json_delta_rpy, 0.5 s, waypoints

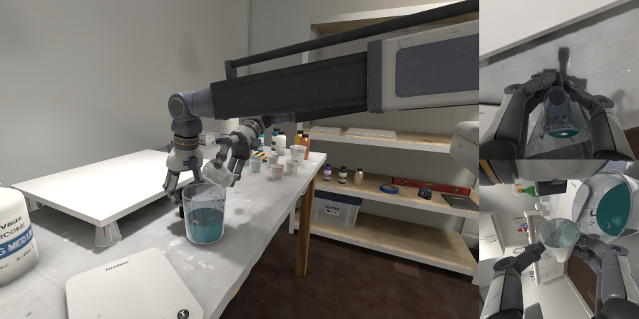R 620 93 170, -1 90 -43, 9 -43 -90, 38, tips 0 -27 146, 12 30 146, -12 27 146. L 747 76 71, 16 -6 -99, -38 -92 0, 8, tips 0 13 145, 12 -13 146, -12 -13 146. Camera 342 545 353, 44 -85 -28, -89 -46 1

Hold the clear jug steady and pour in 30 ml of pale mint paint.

{"right": {"grip": 0.19, "thumb": {"thumb_x": 0.0, "thumb_y": 8.4, "thumb_z": -1.9}, "index": {"index_x": 0.0, "index_y": -7.5, "index_z": -1.2}, "middle": {"middle_x": 0.0, "middle_y": -5.6, "middle_z": -1.1}}, "left": {"position": {"x": 0.0, "y": -0.2, "z": 0.4}, "grip": 0.00, "thumb": {"thumb_x": 0.0, "thumb_y": -8.0, "thumb_z": -3.3}, "index": {"index_x": 0.0, "index_y": 5.9, "index_z": -2.0}, "middle": {"middle_x": 0.0, "middle_y": 6.0, "middle_z": -2.0}}}
